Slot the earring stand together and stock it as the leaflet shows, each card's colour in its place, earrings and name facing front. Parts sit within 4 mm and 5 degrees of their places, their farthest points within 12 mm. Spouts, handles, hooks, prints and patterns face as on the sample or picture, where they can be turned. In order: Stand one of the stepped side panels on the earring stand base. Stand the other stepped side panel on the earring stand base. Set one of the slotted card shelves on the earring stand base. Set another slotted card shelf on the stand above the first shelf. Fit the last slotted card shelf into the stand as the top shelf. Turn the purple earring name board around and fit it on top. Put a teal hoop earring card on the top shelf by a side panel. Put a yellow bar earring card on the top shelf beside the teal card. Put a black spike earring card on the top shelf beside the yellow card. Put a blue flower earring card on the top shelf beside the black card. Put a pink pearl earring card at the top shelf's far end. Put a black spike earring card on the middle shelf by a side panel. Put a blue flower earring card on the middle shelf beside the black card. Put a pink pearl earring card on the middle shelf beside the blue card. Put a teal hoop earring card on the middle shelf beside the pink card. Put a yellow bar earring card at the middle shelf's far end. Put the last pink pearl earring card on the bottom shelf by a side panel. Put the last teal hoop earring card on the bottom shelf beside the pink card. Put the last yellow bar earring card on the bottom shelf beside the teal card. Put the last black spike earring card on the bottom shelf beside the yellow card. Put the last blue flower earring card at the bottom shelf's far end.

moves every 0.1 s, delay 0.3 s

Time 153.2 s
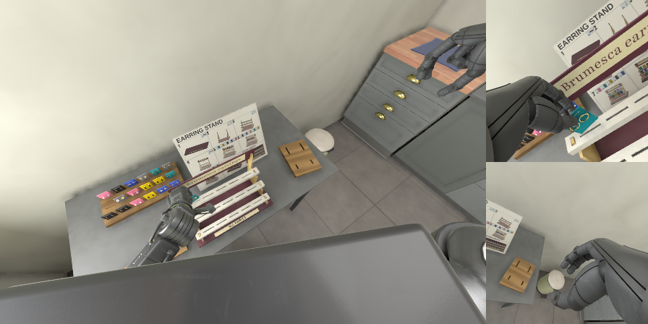C559 R588551323499600500486500599036t513515604i520563605m505563605r491534556l482532550e627539242 L454647301503598520551516416000t513466605i520454605m506456606r491465548l482465543e417618213

hold
L499501499500503501500
L499503498499508503500e498498495
L499505497498511504500e499498492
L498506498499509504500e501498492
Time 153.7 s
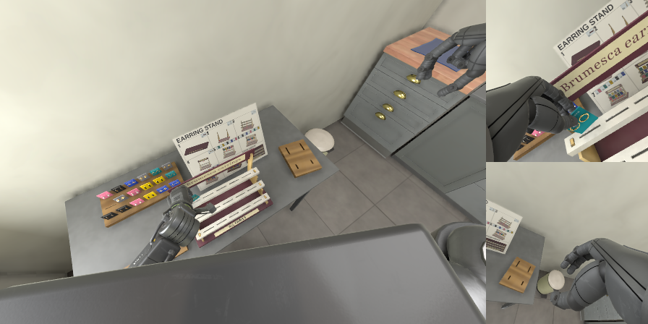C559 R588551323499600500486500599036t513515604i520563605m505563605r491534556l482532550e627539242 L455647302503598521551516416000t513466605i520454605m506456606r491465548l482465543e418618213

L497506499499505502500e503499493
L497506500499502502500e507501495
L500506501498501504500e515506499
L503506502496500508500e524510502
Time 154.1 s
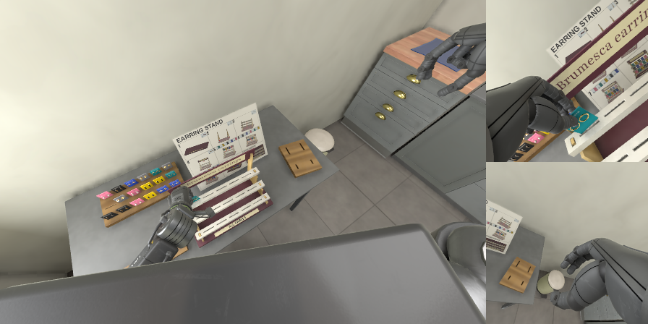C559 R588551323499600500486500599036t513515604i520563605m505563605r491534556l482532550e627539242 L454649301500598519542517411000t513466605i520454605m506456606r491465548l482465543e417617212

L503505503496497509500e532511502
L503503503498493508500e539510498
L501504503501489506500e544508494
L500504502503487505500e546506491
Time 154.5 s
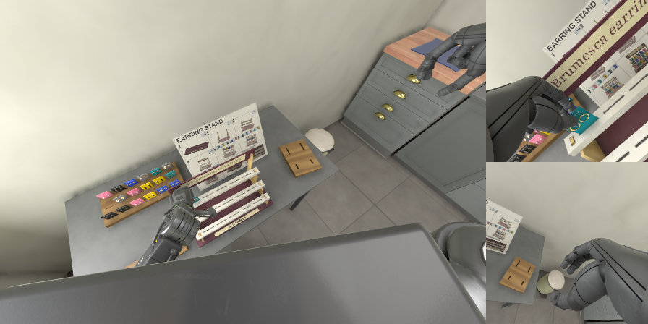C559 R588551323500600500486500599036t513515604i520563605m505563605r491534556l482532550e627539242 L454650302495599516540517410000t513466605i520454605m506456606r491465548l482465543e421619211

L499503501503489504500e539504493
L499502501502493503500
L499501500
hold
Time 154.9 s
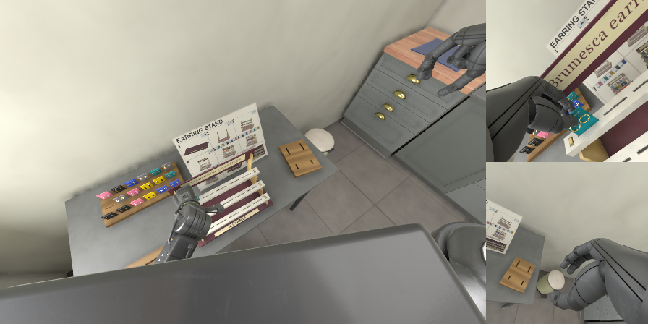C559 R588551323499600500486500599036t513515604i520563605m505563605r491534556l482532550e627539242 L455652303486598515549520415000t513466605i520455605m506456606r491465548l482465543e435622209

hold
hold
hold
hold
